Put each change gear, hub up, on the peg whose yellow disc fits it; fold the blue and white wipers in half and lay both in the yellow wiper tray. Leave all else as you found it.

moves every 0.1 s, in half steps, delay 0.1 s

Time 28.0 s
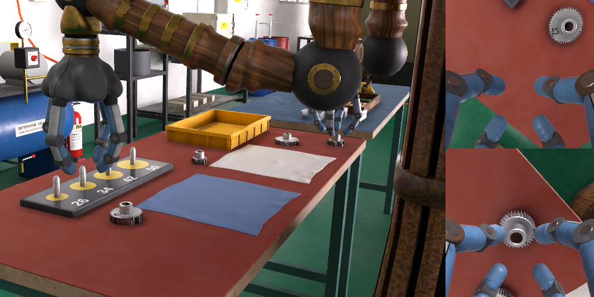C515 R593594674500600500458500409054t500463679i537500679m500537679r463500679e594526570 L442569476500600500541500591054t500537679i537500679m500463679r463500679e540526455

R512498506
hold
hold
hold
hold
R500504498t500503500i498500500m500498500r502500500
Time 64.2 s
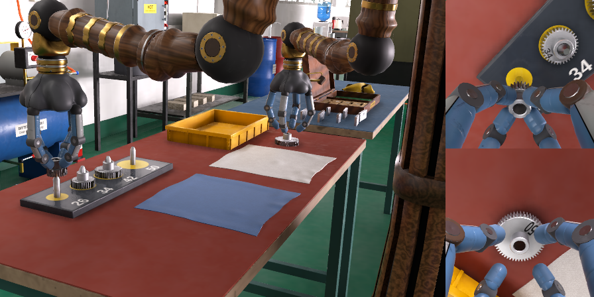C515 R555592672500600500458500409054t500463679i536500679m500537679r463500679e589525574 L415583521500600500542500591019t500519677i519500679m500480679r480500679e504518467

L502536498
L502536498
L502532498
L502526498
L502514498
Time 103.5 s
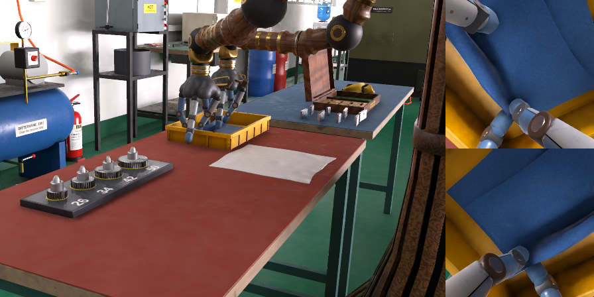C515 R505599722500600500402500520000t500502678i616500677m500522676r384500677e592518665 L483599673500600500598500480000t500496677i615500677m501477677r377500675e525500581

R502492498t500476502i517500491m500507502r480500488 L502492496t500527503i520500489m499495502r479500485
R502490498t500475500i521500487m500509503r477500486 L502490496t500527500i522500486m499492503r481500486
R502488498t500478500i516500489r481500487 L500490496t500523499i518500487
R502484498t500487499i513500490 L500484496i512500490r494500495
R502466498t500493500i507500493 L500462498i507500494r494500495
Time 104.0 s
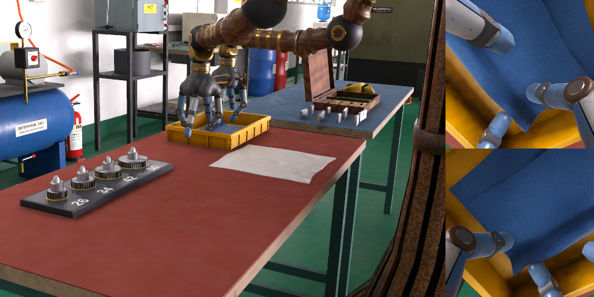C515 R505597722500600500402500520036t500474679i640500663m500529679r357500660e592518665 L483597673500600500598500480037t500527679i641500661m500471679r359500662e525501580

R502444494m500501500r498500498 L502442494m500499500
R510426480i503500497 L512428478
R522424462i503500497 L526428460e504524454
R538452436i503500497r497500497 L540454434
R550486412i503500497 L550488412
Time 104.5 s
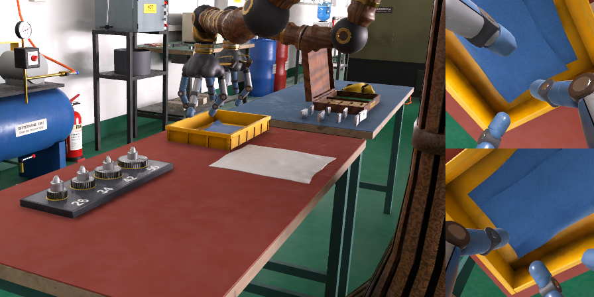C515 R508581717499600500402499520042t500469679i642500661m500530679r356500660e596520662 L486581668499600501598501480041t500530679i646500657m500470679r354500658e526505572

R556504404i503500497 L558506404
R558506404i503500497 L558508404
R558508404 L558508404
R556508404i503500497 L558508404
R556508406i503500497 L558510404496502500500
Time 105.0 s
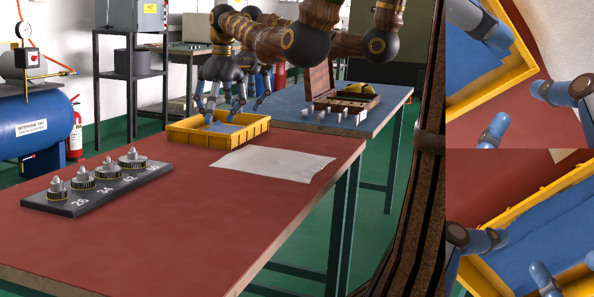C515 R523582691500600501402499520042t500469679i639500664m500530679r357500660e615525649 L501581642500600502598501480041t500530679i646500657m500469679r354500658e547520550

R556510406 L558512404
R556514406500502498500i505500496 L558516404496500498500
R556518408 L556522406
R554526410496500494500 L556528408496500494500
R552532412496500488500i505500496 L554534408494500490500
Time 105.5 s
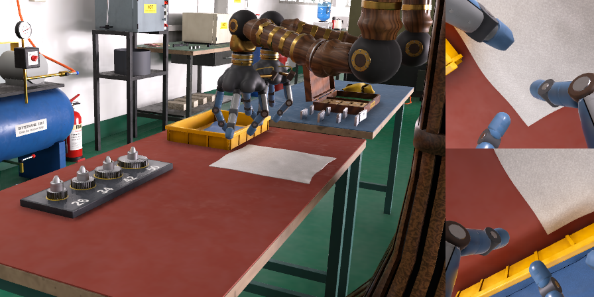C515 R538586665501600501402501521042t500469679i641500662m500530679r357500660e636526639 L516585616501600502598499479041t500530679i646500657m500469679r354500658e582526540

R548534416496500486500i504500496 L550538414494500488500
R544534424496500488500 L544538422494500488500
R534528442496498490500i504500496 L536530438494500490500e536494484
R524518462498498494500 L526520458496500494500e516498478
R512508480 L514510480e504500486
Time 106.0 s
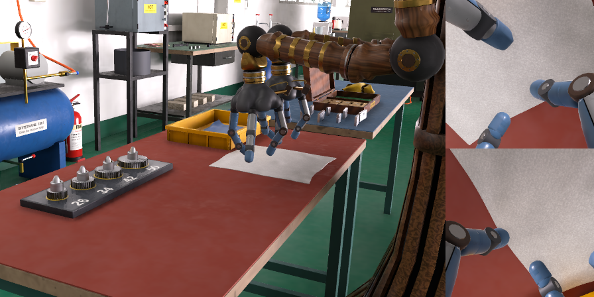C515 R549594646511599498403511520042t500469679i642500661m500530679r357500660e645525635 L527594596511599499597489480041t500530679i646500657m500469679r354500658e603523536

R504502494
hold
L502500500
hold
hold
hold
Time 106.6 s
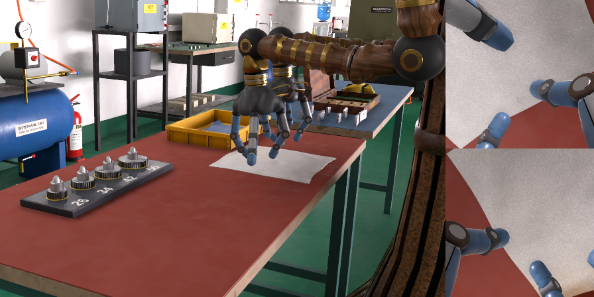C515 R550595644512599498403512520042t500469679i642500661m500530679r357500660e645524635 L528595595512599498597488480041t500530679i646500657m500469679r354500658e603523534

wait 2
R502514498 L502514500
R502530498 L502530500
R502532500 L502532498
R502526500 L502524498
R506518496 L506518496
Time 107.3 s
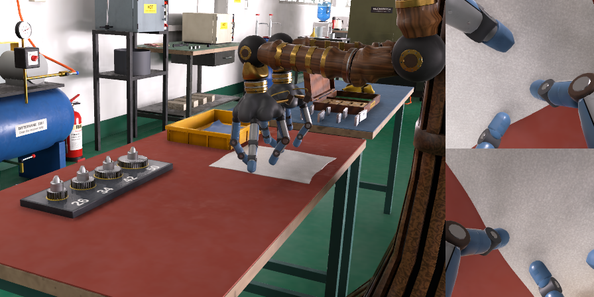C515 R550600644512599498403512520042t500469679i643500661m500530679r357500660e645525635 L528600595512599498597488480041t500530679i646500657m500469679r354500658e603523534

R512512494 L512512494
R522506490 L522506490e514496488
R534506486 L534506486e522494482
R538506482 L540506484e524494480
R540506482 L540506482m498504500e524494482
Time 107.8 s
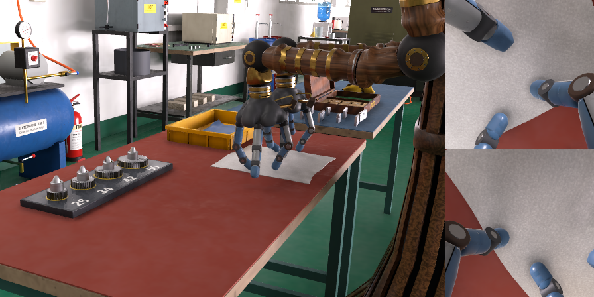C515 R553602643510599498403511520045t500469679i643500661m499534679r357500660e649524634 L531602593510599498597489480045t500530679i646500657m501466679r354500658e606522532

R538506484m502496500 L538506484m498505499
R534506486m503495500 L534506484m497506499e516496484
R524506490m503494499 L524506488e504498486
Rm503493499 L512506494m497506499
R508508496m503493499 Lm496505499
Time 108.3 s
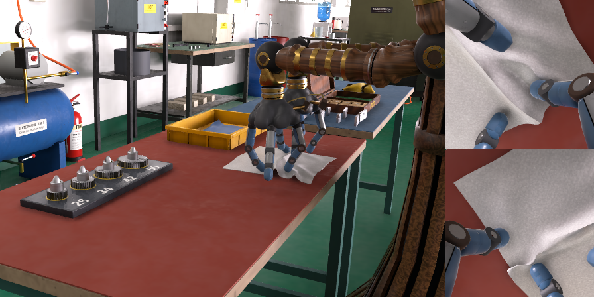C515 R560602640510600498403510520045t500469679i643500661m499534680r357500660e656522632 L538603590510599498597490480043t500530679i646500657m502468679r354500658e612521527

Lm496505499
Rm503494499
Rt500504500i503500497m502498499r497500498 Lt500495500m498501500
Rt500505500m501499499 L508506496t500494499m499499500
Rt500505500m501500500 Lt500494499
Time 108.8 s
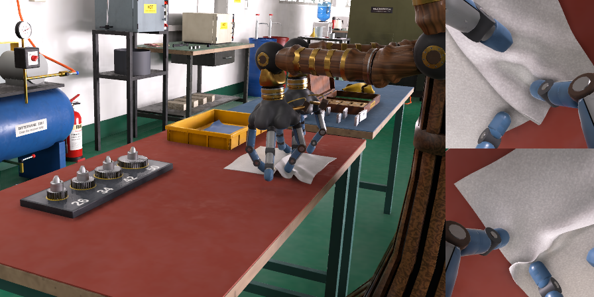C515 R560602640510599498403510520042t500470679i642500661m499531679r356500660e656522632 L538603590510599498597489480039t500530679i646500657m500471678r354500658e612521527

Rt500505500i504500496m501500500 Lt500494500
Rt500505500m501500500 L506506498m499498501
R506506496500502498500t500505500 L506506498500500500500t500496500
R506506496500502500500t500505500m501501501 Lt500495500
Rt500505500 Lt500495500
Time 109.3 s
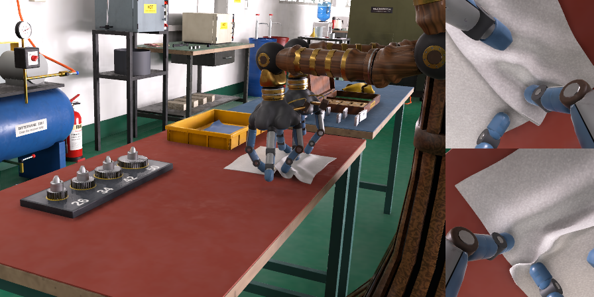C515 R560603639510599498403510521035t500478679i641500662m499532678r354500657e657522632 L538603590510600498597490480032t500521679i646500657m501470678r354500658e612520527

R506506498t500505500 Lt500495500
Rt500505500m501501501 L506506498500500500500t500495500m499498501
R506506498t500505500 Lt500495500
R506506498500498500500t500505500 Lt500495500
Rt500505500 Lt500495500m499497502
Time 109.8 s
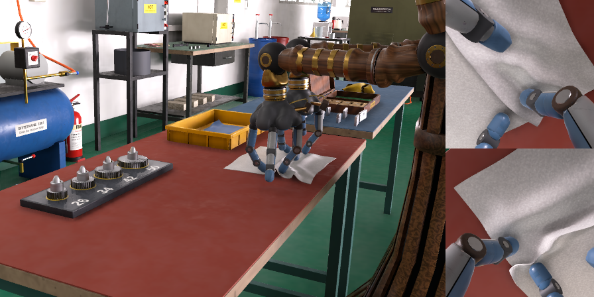C515 R560603639509600499403509521027t500486679i641500662m499532678r354500657e657522632 L539603590509600499598491480024t500513679i646500657m501469677r354500658e613520526

Rt500506500 L506504498498502500500t500495500
Rt500506500 Lt500494500
R506506498498502500500t500506500 L504506498500500500500t500494500
Rt500506500 Lt500495500m500500501
R506506498500500498500t500504498i504500496m501496499r501500501 Lt500496497i497500503m500505499r501500501
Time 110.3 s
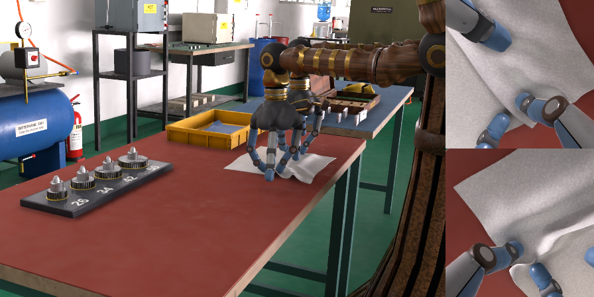C515 R561603639507600499402507521019t500494680i641500662m499532678r354500657e658521632 L539603590507600499598493479016t500505680i646500657m500469678r354500658e614520526

Rt500505495i501500499m501491497r506500505 Lt500494495i493500506m500509497r505500505
R504506498500500498500t500506494i497500503m501488495r508500506 Lt500494495i492500506m499511496r510500508
R506504498t500497502i503500497m501503501r499500499 Li492500506
Rt500498505i507500493m501506503r495500496 Li492500506r508500506
Rt500497502i506500494m500502502r496500497 L502500498500500500500i492500505r508500506
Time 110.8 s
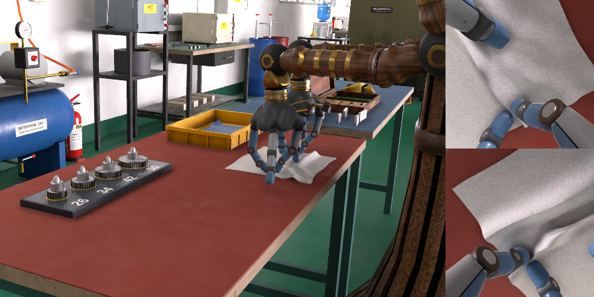C515 R561604639507600499402508521005t500501675i638500664m500525675r360500662e659521631 L539604590508600499598492479002t500498675i638500664m500476675r362500665e614520526

Rt500502497i498500502m500495499r505500504 Li492500505r508500505
Rt500504495i493500505m500491496r508500506 Li492500505r508500505
Ri492500506m500492497r508500506 Li492500505r507500504
Ri492500506r508500506 Li492500505r508500504
Rt500502499i492500505r508500505 Li491500504
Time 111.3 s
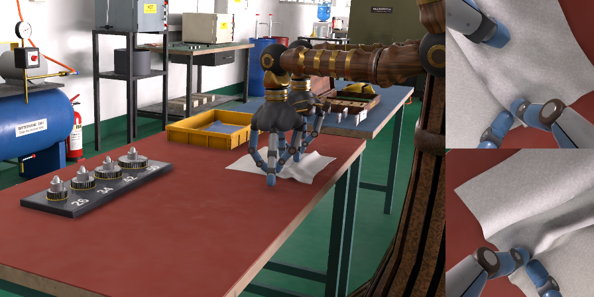C515 R561604639508600499402508521002t500502675i637500664m500524675r362500664e659521631 L539604590508600499598492479002t500498675i626500671m500477675r373500672e614520526

Ri492500505r508500505 Li492500504r506500503
Ri492500505r508500505 Li494500503r506500503
Ri492500505r508500505 L502500500
R500492500i492500504r508500504 L502492500
R500480500i492500504r508500504 L502480498
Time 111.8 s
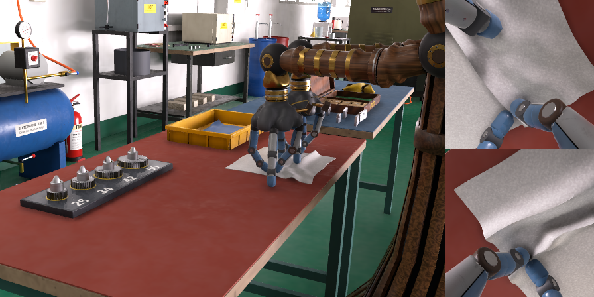C515 R561604639508600499402508521002t500502675i626500671m500524676r374500671e659521631 L539604590508600499598492479002t500498675i616500677m500477675r383500677e614520526

R502464498500500502500t500502499i493500504m500496498r507500504 L502464498500500502500
R504450498500500506500i495500503 L502450500500500506500m500503499
R502438500502500508500t500502500i496500502r504500502 L502436500502500508500
R502428500502500508500 L504428498502500508500
R502436498502500506500t500503500 L502438498500500506500t500497499
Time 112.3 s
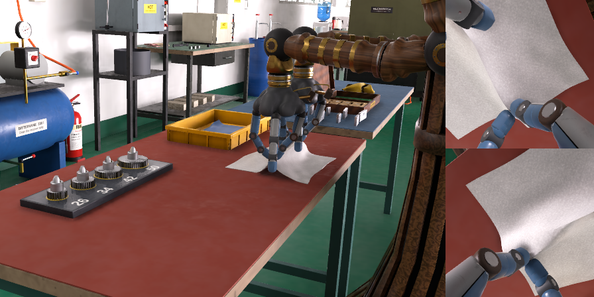C515 R561592639504600499402504521000t500503675i617500677m500523675r383500676e662520631 L539592590504600500598496479000t500498675i615500677m500478675r384500677e617519524

R502454498502500504500m500496498 L502454500500500504500
R502474498 L500474500
Rt500503499 L500492498500500502500t500497499m500504498
R500500500500500500500 L500500498
hold
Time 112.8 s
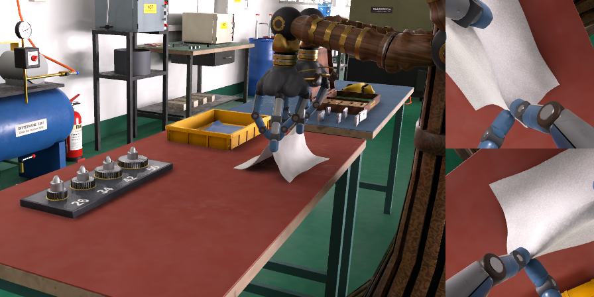C515 R561582639500600500402500521000t500504677i615500677m500523675r385500677e664519630 L539582590500600500598500479000t500497676i615500677m500478675r384500677e619518523

Rm500495498 Lt500497499
hold
hold
Rt500503498
hold
hold
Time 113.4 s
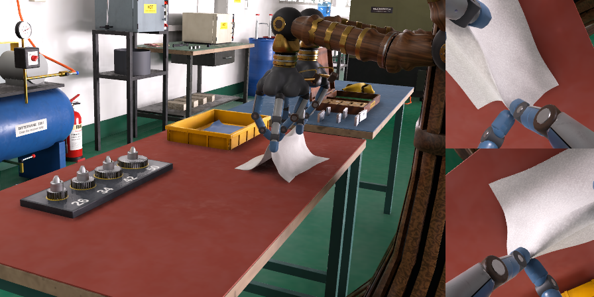C515 R561582639500600500402500521000t500504677i615500677m500522675r385500677e664519630 L539582589500600500598500479000t500497677i615500677m500478675r384500677e619518523

hold
hold
hold
hold
hold
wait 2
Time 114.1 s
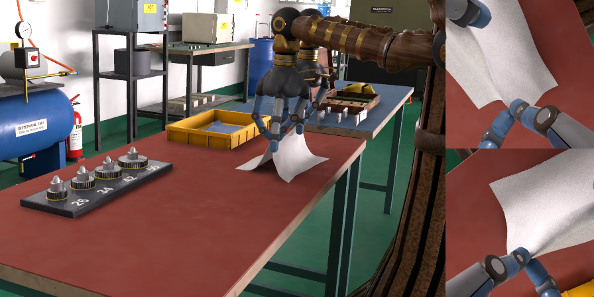C515 R561582639500600500402500521000t500503677i615500677m500522675r385500677e664519630 L539582589500600500598500479000t500497677i615500677m500478675r384500677e619518523

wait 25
Lm500504499
hold
Lt500497499
Lm500504498
Lt500496499
Lm500504498
hold
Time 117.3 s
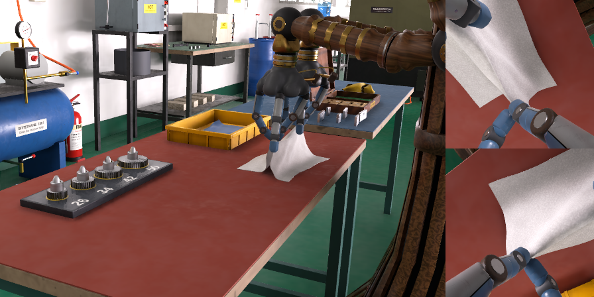C515 R561582639500600500402500521000t500504677i615500677m500522675r385500677e664519630 L539582589500600500598500479000t500495677i615500677m500480675r384500677e619518523

Lt500506503i530500480m500494504r470500480
Lm500497504
Lt500510501m500499503
Lt500506500i510500493m500503501
Lm500505500
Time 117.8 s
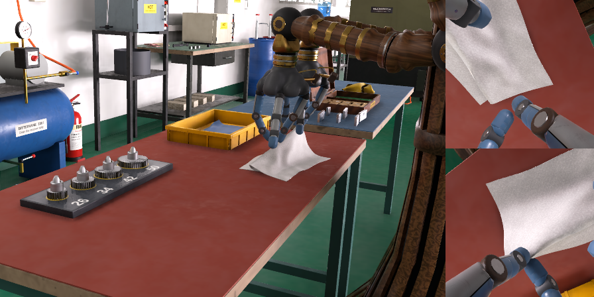C515 R561582639500600500402500521000t500503677i615500677m500522675r385500677e664519630 L539582589500600500598500479006t500501680i643500660m500476679r357500660e619518523

Lm500505500
Lm500505500
Lm500505500
R500494498500500502500 L502494500m500505500
R500490498 L502490500m500506500
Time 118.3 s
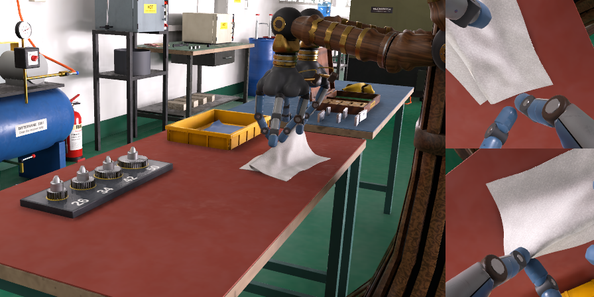C515 R561582639500600500402500521000t500504677i615500677m500522675r385500677e664519630 L539582589500600500598500479003t500505679i646500657m500483679r354500657e619518523

Lm500506500
R502498500 Lm500506500
Lm500506499
Lt500498499m500504498
Lt500496498i498500502m500506496r503500503
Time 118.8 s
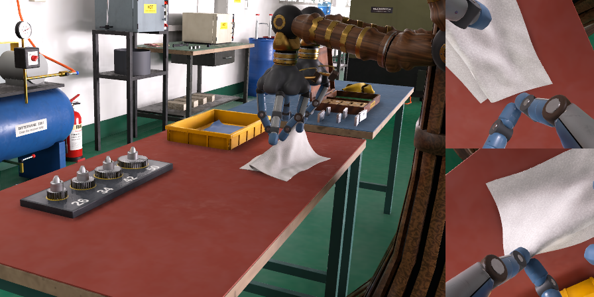C515 R561581639499600500402499521000t500504677i615500677m500522675r385500677e665519630 L539581590500600500598500479000t500506679i646500657m500489680r354500657e619518523

Li495500504r505500505
Li495500505r506500505
L496504502500502498500t500503499i497500502m500500498r503500502
L492508508500502496500t500514502i502500498m500489500r498500498
L484514514498504494500t500521501i505500496m500480501r494500495
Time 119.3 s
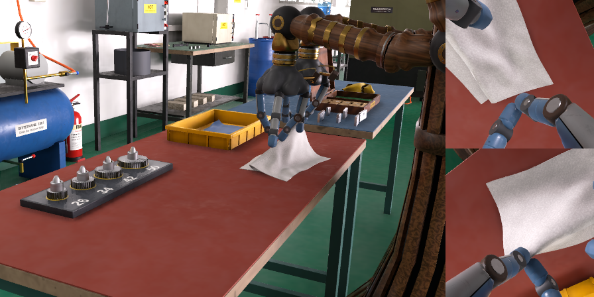C515 R561581639499600500402499521000t500504677i615500677m500522675r385500677e665519630 L539582590501600500598499478000t500507679i641500662m500489678r360500662e618518523

L478522518496506492500t500521500m500481501
L472528522498508490500
R500500498 L466532526498510486500
L466536526496512486500
L472538524496510488500
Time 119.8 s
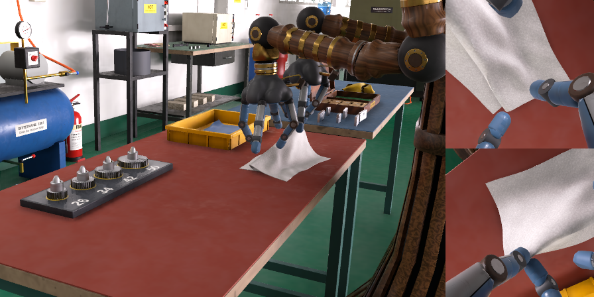C515 R561581639499600500402499521000t500504677i615500677m500522675r385500677e665519630 L531589596510599497595489471041t500530679i646500657m500470679r354500658e605523529

L484536516500506492500
L494534506
L500526500
L502518498
L502514498
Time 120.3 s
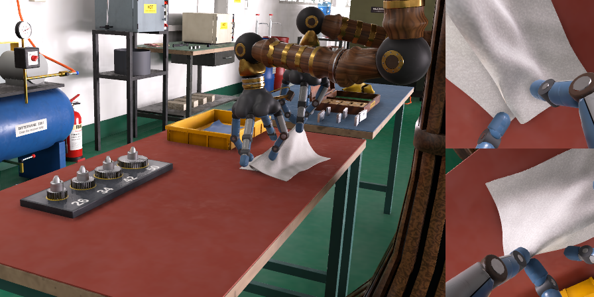C515 R561581639499600500402499521000t500504677i615500677m500522675r385500677e665519630 L528598599515599495593484468041t500530679i646500658m500470679r354500658e595525533

L502510500
L500508500
L500508500
L502506498
hold
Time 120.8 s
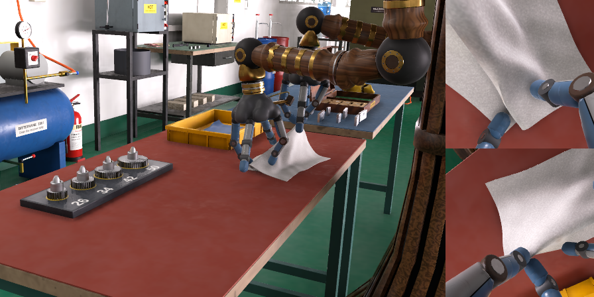C515 R561581639499600500402499521000t500504677i615500677m500522675r385500677e665519630 L528601599515599495593484468041t500530679i646500658m500470679r354500658e595525533

hold
hold
R502506500 L502500500500500502500t500495500m500505500
R502512500 L504500498
R502516498 L508500496500500504500t500495500m500505500
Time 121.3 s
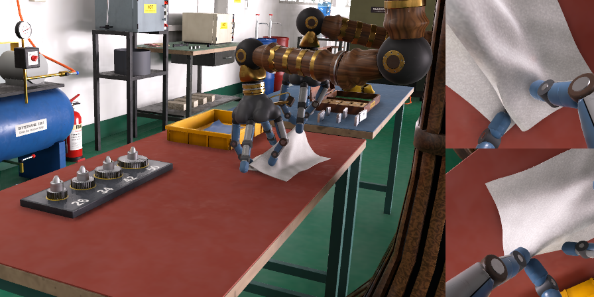C515 R561582639500600500402500521000t500504677i615500677m500522675r385500677e665519630 L529601599514599495593485468037t500528679i646500658m500471679r354500658e595525532

R502516498 L508500496502500506500t500495500m500506500
R502512500 L508500498502500506500t500495500m500506500
R502510500 L510502498502500504500t500495500m500506500
R500508498 L508502498502500504500t500495500m500506500
R500504498 L506500496502500504500t500495500m500506500
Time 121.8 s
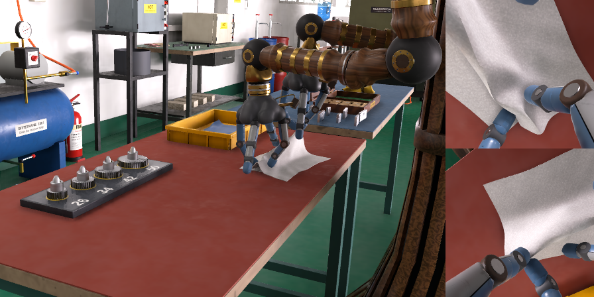C515 R561586639500600500402500521000t500504677i615500677m500522675r385500677e665519630 L530602598510599497594489468021t500520679i646500658m500479679r354500658e599524531

L508500496500500504500t500495500m500506499
R502500500 L508502498500500504500t500495500m500507499
Lt500495500m500506499
L504500498t500494500m500506500
Lt500494499m500506499
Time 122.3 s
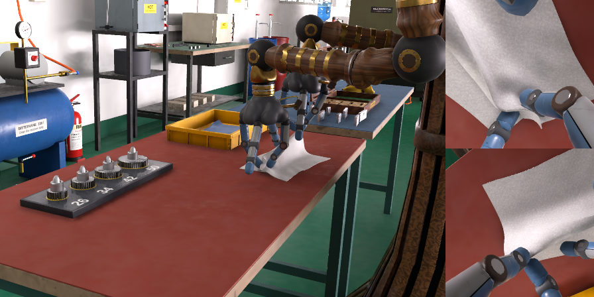C515 R561586639499600500402499521000t500504677i615500677m500522675r385500677e665519630 L531602598508600497594492468007t500513679i646500658m500486680r354500658e602523530

Lt500494499m500507499
Lt500494499m499509500
Lt500494499m499509500
Lt500496498m499508496
Lt500490495i498500502m499513493r503500502
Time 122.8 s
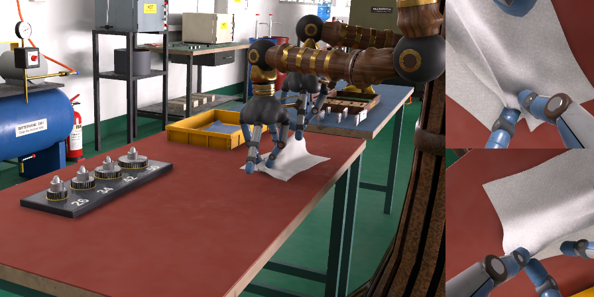C515 R561586639499600500402499521000t500504677i615500677m500522675r385500677e665519630 L531602598507600497594492468001t500511682i646500658m501490683r354500658e602523529

Lt500486493i494500505m499518491r507500506
Lt500487493i491500508m499520490r508500506
Li492500507r508500506
Lt500486492i492500506r508500506
L502492498i492500506r508500505
